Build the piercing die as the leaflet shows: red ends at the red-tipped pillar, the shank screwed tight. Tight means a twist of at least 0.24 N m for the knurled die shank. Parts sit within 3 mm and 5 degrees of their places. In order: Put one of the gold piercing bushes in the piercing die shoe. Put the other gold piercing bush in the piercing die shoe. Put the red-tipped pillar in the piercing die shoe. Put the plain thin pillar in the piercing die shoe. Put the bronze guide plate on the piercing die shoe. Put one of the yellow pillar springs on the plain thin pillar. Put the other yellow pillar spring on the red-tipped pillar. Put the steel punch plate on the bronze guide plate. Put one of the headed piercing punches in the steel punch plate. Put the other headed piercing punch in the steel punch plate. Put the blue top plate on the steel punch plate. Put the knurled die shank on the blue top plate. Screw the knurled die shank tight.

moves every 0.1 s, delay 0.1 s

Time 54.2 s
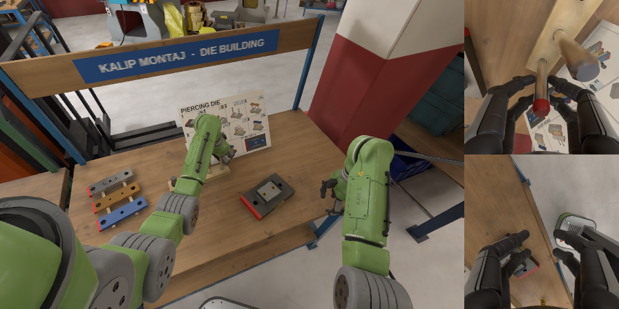C549 R584658330500600500502500400037t518474646i518527646m482527647r482473647e561611258 L492679396519596523424500565018t518517647i518482646m482488647r482512647e466626306

Li500499501m500505500r500495500
Lm500503500r500497500
Lt500493498i500510497m500509496r500491496
Lt500485494i500521491m500519489r500481489
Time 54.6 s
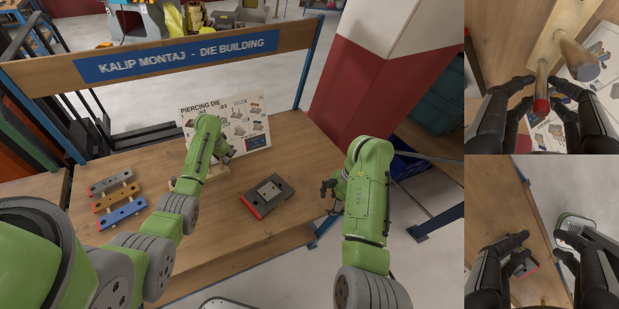C549 R584658330500600500502500400037t518474646i518527646m482527647r482473647e561611258 L492679396519596523424500565019t518517647i518482647m482493647r482507647e466627306

Lt500481492i500527487m500525485r500475485
Li500525488
L500494499
L500485499
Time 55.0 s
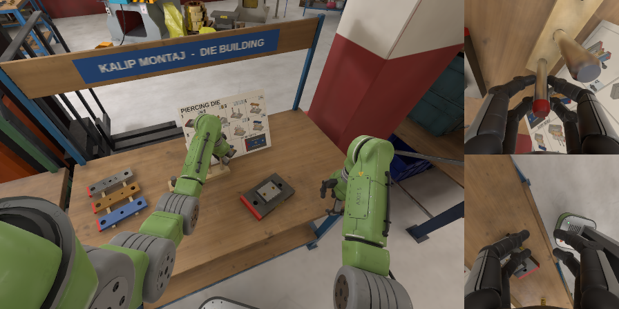C549 R584658330500600500502500400037t518474646i518527646m482527647r482473647e561611258 L492679396519596523424500565014t518514646i518485646m482495646r482505645e466627306

L500476499
L499471499
L503470494
L511471485
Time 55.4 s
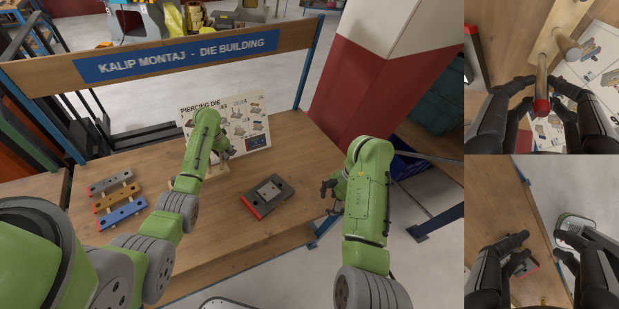C549 R584658330500600500502500400037t518474646i518527647m482527647r482473647e561611257 L492670396519595523424500565014t518514646i518485646m482495646r482505645e466625306

L521478474
Re501499502 L529487464e510511481
L535493457e511513475
L537496455e511511474
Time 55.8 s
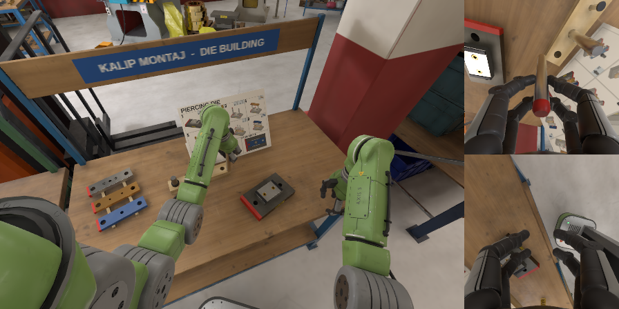C549 R584657330500600500502500400037t518474646i518527646m482527647r482473647e561611258 L501662385519595523424499565014t518514646i518485646m482495646r482505645e469626301

L537495456e510508475
L536497455e510508477
L535497456
L535497457
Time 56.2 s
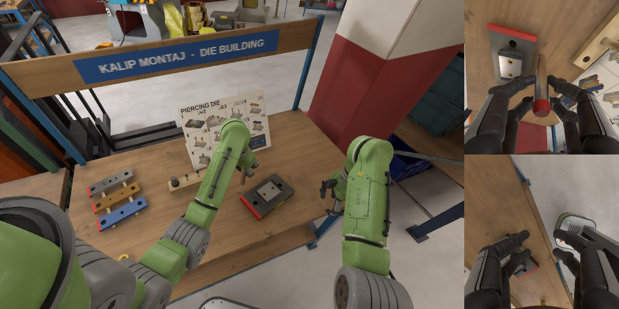C549 R584658330500600500502500400037t518474646i518527647m482527647r482473647e561611258 L516662367519595524424499565014t518514646i518485646m482495646r482505645e473632289

L530501463
L521510473
L511516483
L504516493
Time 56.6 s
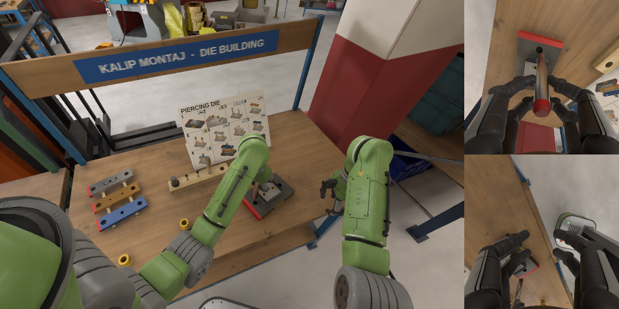C549 R584658330500600500502500400037t518474646i518527646m482527647r482473647e561611258 L527665354519595523424499565014t518514646i518484646m482495646r482505645e475634282

L501513498
L499511499
L499507498
L499503498
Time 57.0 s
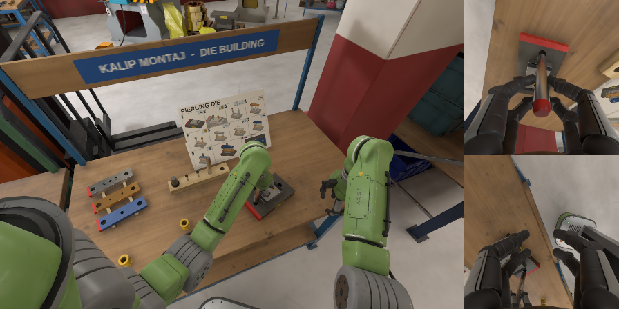C549 R584658330500600500502500400037t518474646i518527646m482527647r482473647e561611258 L528670353519596523424500565014t518514646i518485646m482495646r482505645e474636279

hold
hold
hold
hold
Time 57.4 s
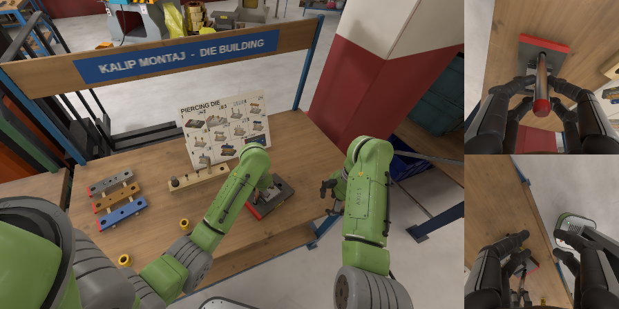C549 R584658330500600500502500400037t518474646i518527647m482527647r482473647e561611258 L528671353519595523424500565014t518514646i518485646m482495646r482505645e474636279

hold
hold
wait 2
L499503499
L498508500
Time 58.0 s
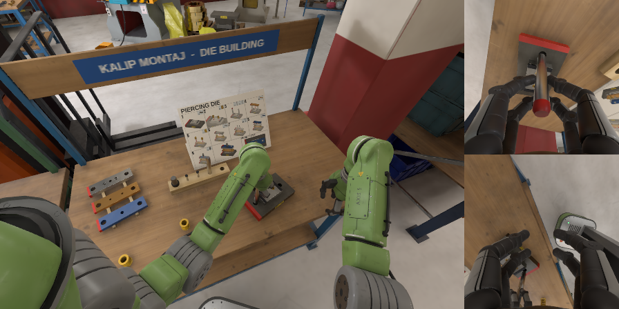C549 R584658330500600500502500400037t518474646i518527646m482527647r482473647e561611258 L528671353519595523424500565014t518514646i518485646m482495646r482505645e474636279

L498508500
L498505500
L499504499
L499503498
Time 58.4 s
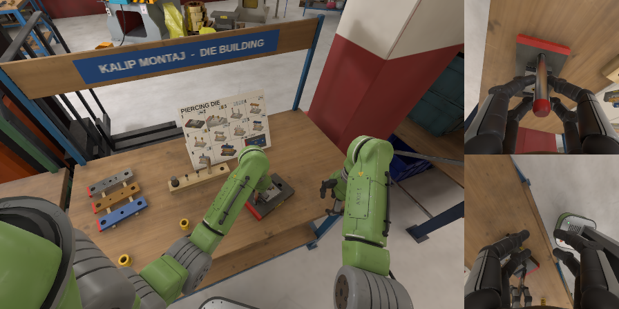C549 R584658330500600500502500400037t518474646i518527646m482527647r482473647e561611258 L528675353519596523424500565014t518514646i518485646m482495646r482505645e473637278

L499501498
hold
hold
L500504499
L500509499t500486494i500518492m500518490r500482490
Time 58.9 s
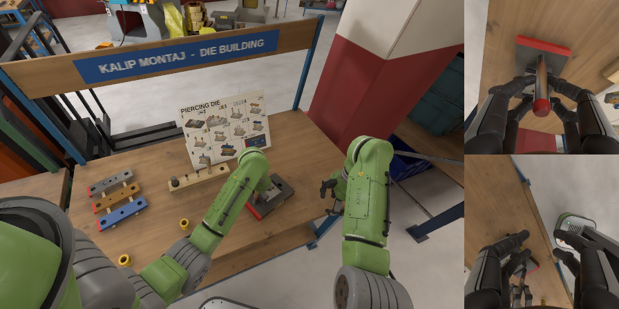C549 R584658330500600500502500400037t518474646i518527646m482527647r482473647e561611258 L528676353519595523424500565014t518514646i518485646m482495646r482505645e473638278

L500511499t500495498i500506498m500506497r500494497
L500508499t500501500i500499500m500499500r500501500
L500504498t500501500i500499500m500499500r500501500
Lt500502500i500499500m500499500r500502500
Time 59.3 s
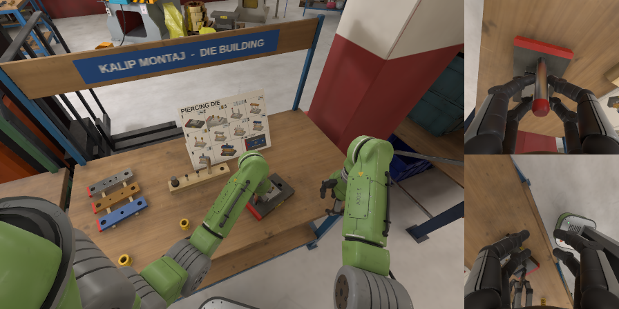C549 R584658330500600500502500400037t518474646i518527646m482527647r482473647e561611258 L528680353519596523424500565016t518515646i518483646m482494646r482506646e473639277

Lt500502500i500498500m500498500r500502500
L499500499t500506500i500495500m500493500r500507500
Lt500510500i500491500m500485500r500515500
Lt500508500i500494500m500485500
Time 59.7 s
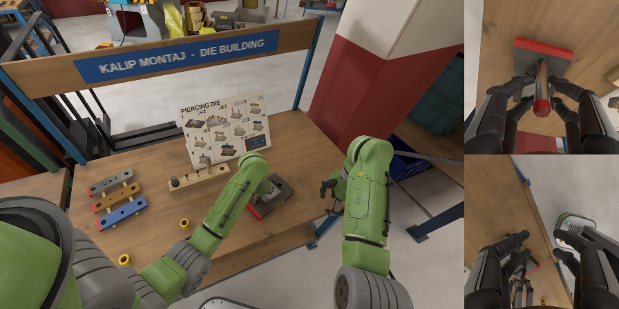C549 R584658330500600500502500400037t518474646i518527646m482527647r482473647e561611258 L528680353519596523424500565022t518519646i518481646m482491646r482509646e473639278

Lt500503500i500498500
Lt500498500
Lr500502500
hold
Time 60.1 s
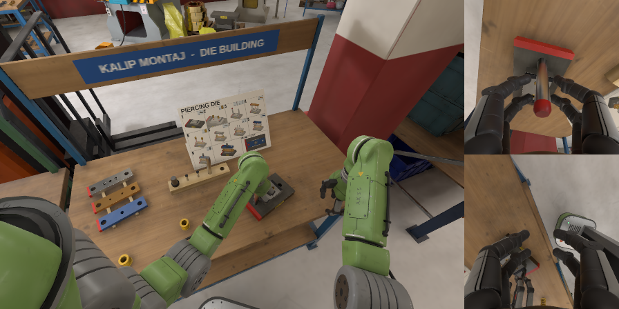C549 R584658330500600500502500400037t518474646i518527647m482527647r482473647e561611258 L528680353519596523424500565034t518525647i518476646m482477646r482522646e473639277

hold
L499491499
L499483499
L499476500
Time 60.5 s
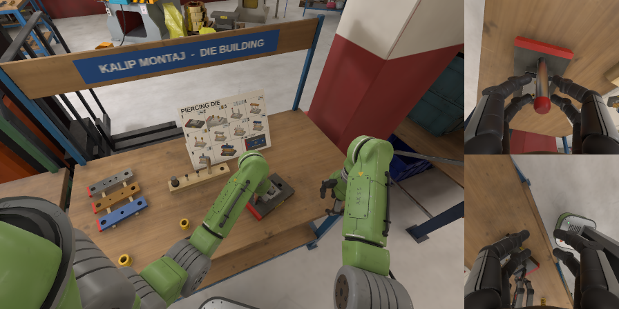C549 R584658330500600500502500400037t518474646i518527647m482527647r482473647e561611258 L528678353519595523424500565031t518524646i518476646m482476646r482523646e473638278

L499474499
L500473499
L499474500
L492473506499498500500
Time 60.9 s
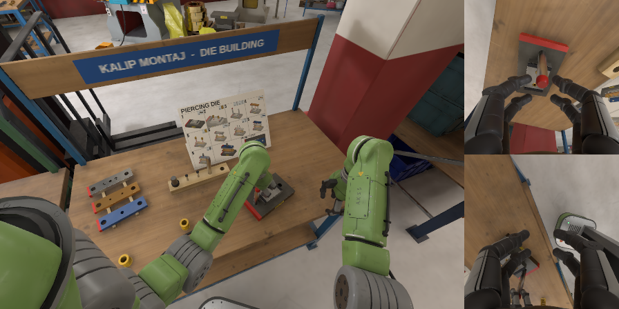C549 R584658330500600500502500400037t518474646i518527647m482527647r482473647e561611258 L528668353519595523424500565031t518524646i518476646m482476646r482523646e474636279

L482474512499496500500t500502500i500498500m500498500r500503500
L470481521500495500500
L461489527500495500500t500502500
L457492531500495500500
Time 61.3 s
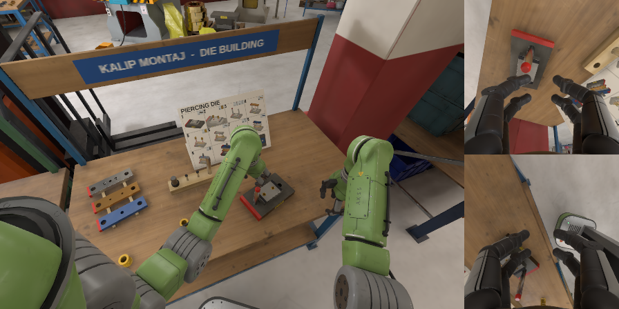C549 R584658330500600500502500400037t518474646i518527647m482527647r482473647e561611258 L519659360518596523420500561034t518525647i518475646m482475646r482526646e473632284

Re500499501 L457492531500494500500e491497520
L457492531500494500500
L457493530500494501500
L457492531501494501500
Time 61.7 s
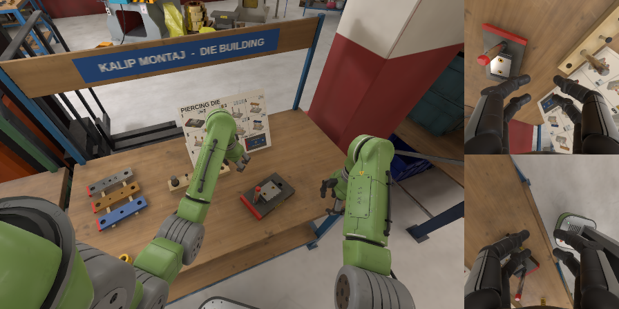C549 R584657330500600500502500400037t518474646i518527646m482527647r482473647e561610258 L501655373517596524416501554035t518526647i518474646m482474646r482526646e470630291

L457493530501494500500
L459493529501494500500
L461495527501495501500
L471503520501495501500
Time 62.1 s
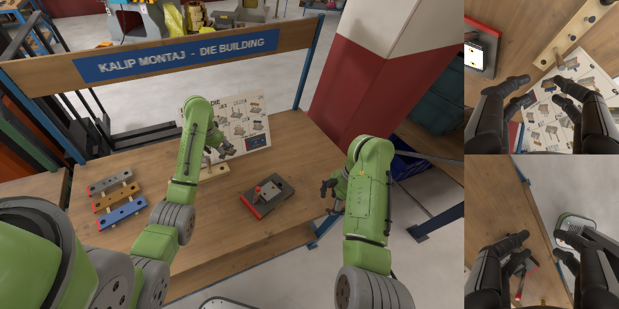C549 R584657330500600500502500400037t518474646i518527647m482527647r482473647e561610258 L484653386514596526412501547035t518526647i518474646m482474646r482526646e464626299

L483512512500496500500
L493514504
L498510500501499501500
L500506498
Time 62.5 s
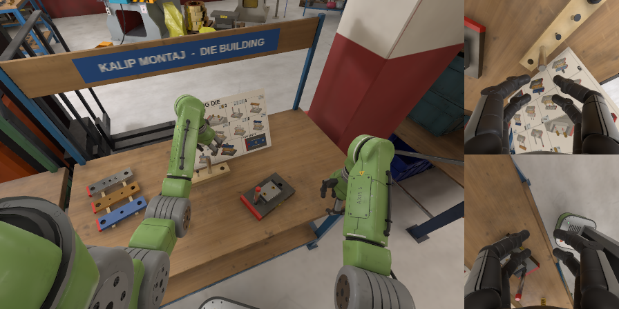C549 R584657330500600500502500400037t518474646i518527647m482527647r482473647e561610258 L478657391513596526410501543035t518526647i518474646m482474646r482526646e462625303

hold
hold
hold
hold
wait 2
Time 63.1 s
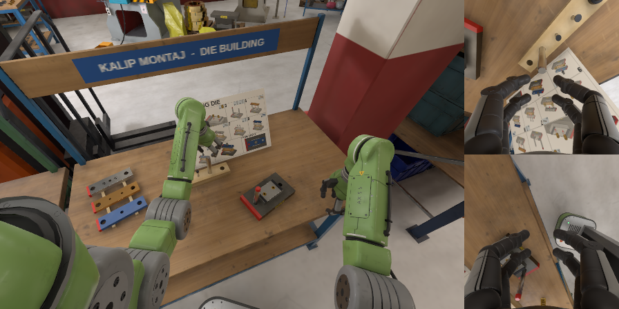C549 R584657330500600500502500400037t518474646i518527647m482527647r482473647e561610258 L477658391512596526410500543035t518526647i518474646m482474646r482526646e462626302

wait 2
L500506499
L500515499
L500523499
L500527499
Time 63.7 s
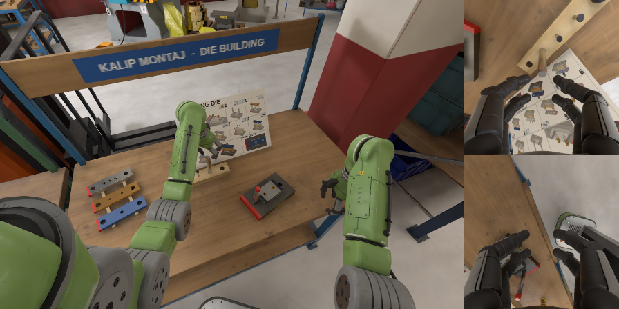C549 R584657330500600500502500400037t518474646i518527646m482527647r482473647e561610258 L478663391512596526410500543035t518526647i518474646m482474646r482526646e461627302

L500530498
L500530498
L500525498
L500518499
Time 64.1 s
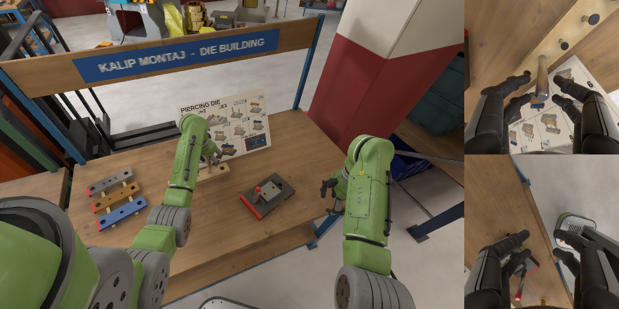C549 R584657330500600500502500400037t518474646i518527647m482527647r482473647e561610258 L478675391512596526410500543035t518526647i518474646m482474646r482526646e461630299

L499509499
hold
hold
hold
Lt500495500i500505500m500504500r500496500
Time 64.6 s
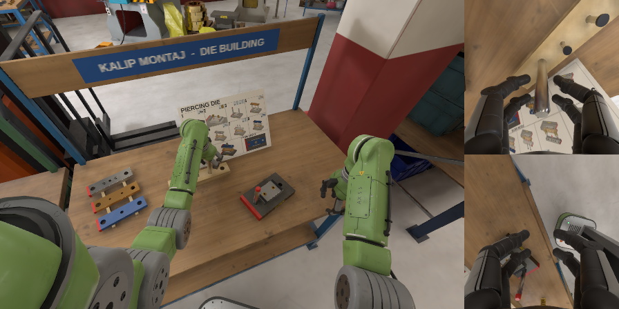C549 R584657330500600500502500400037t518474646i518527647m482527647r482473647e561610258 L477679391512596526410500543035t518526647i518474646m482474646r482526646e461632298

hold
Lt500495500
Lt500495500i500505500m500504500r500496500
Lt500495500i500505500m500504500r500496500
Lt500495500
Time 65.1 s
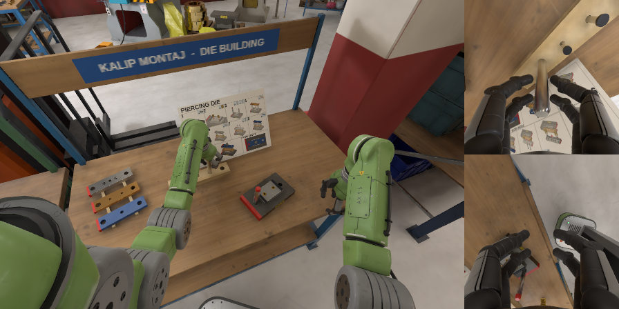C549 R584657330500600500502500400037t518474646i518527646m482527647r482473647e561610258 L477679391512596526410500543024t518520646i518479646m482478646r482522646e461632298

Lt500495500i500505500m500504500r500496500
Lt500495500i500505500m500504500r500496500
Lt500501500i500499500
Li500499500m500504501r500496501
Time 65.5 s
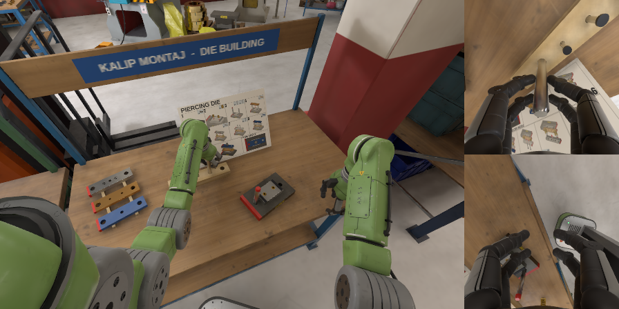C549 R584657330500600500502500400037t518474646i518527647m482527647r482473647e561610258 L477679391512596527410500543016t518515647i518483647m482483646r482518646e461632298

Lm500504500r500496500
Lm500504500r500496500
Lm500505500r500495500
Lm500505500r500495500
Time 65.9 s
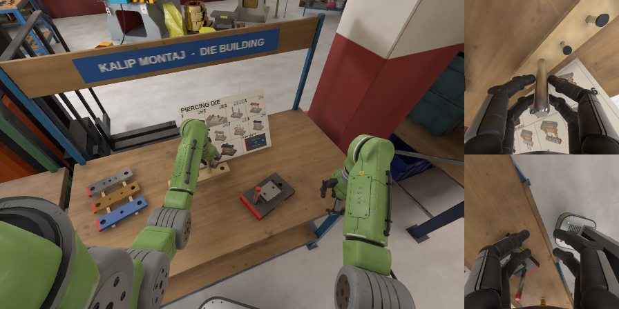C549 R584657330500600500502500400037t518474646i518527646m482527647r482473647e561610258 L477679391512596526410500543018t518517647i518482647m482488646r482513646e461632298

Lm500505500r500495500
Lm500505500r500495500
Lm500505500r500495500
Lt500496499i500506498m500505498r500496498
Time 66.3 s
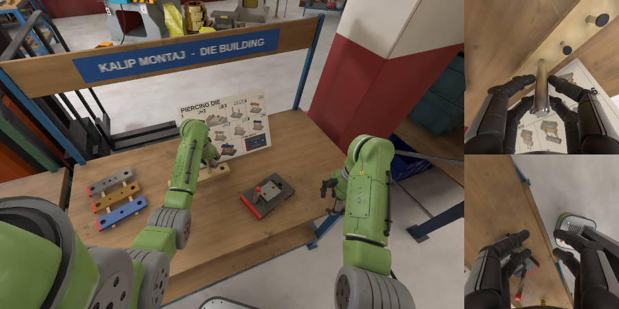C549 R584657330500600500502500400037t518474646i518527647m482527647r482473647e561610258 L477679391512596526410500543018t518517647i518482647m482493647r482507647e461632298

Lt500488496i500517494m500514493r500486493
Lt500498500i500505500m500502500r500497500
Lt500494498i500508497m500509496r500491496
Lt500488495i500517493m500519491r500482491
Lt500481491i500526487m500527484r500474484
hold
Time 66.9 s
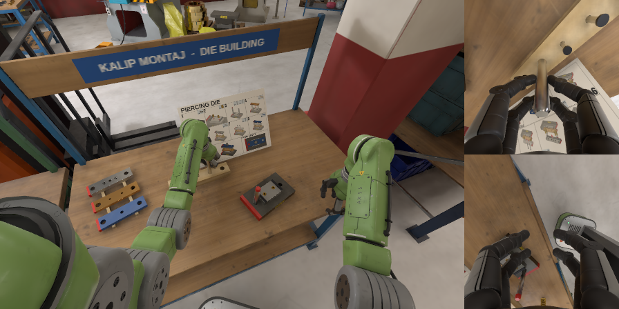C549 R584657330500600500502500400037t518474646i518527646m482527647r482473647e561610258 L477679391512596526410500543014t518515647i518485646m482495647r482506646e461632298

L500494499r500474485
L500486499
L500477499
L500471498
